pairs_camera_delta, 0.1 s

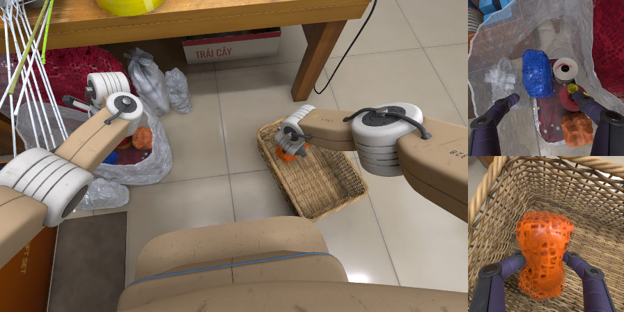R 214 -34 827, 27 4 96, 70 68 -23, 35, tips 0 -29 146, 0 23 147. L -397 -60 672, -55 36 75, 6 -88 47, 83, tips 0 50 146, 0 -50 147. Camera 845, 0 -36 -93

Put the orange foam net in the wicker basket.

R: position x=+0 y=+0 z=+0 grip=+22 thumb thumb_x=+0 thumb_y=-15 thumb_z=+1 index index_x=+0 index_y=+17 index_z=+1 | L: position x=-25 y=+19 z=+17 rotation rx=+0.4 ry=-2.4 rz=-1.1 grip=-1 thumb thumb_x=+0 thumb_y=+0 thumb_z=+0 index index_x=+0 index_y=+0 index_z=+0
